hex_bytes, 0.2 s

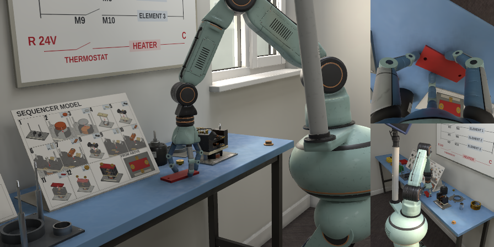R -11 427 1414, 0 100 1, -72 0 -70, 59, tips 0 -37 147, 33 19 147, -33 19 147. Base. Camera 445, -1 19 98, 100 4 0

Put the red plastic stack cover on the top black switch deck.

800800800800800800A9280082F7F67C67DD7F78377DA7F6800800800
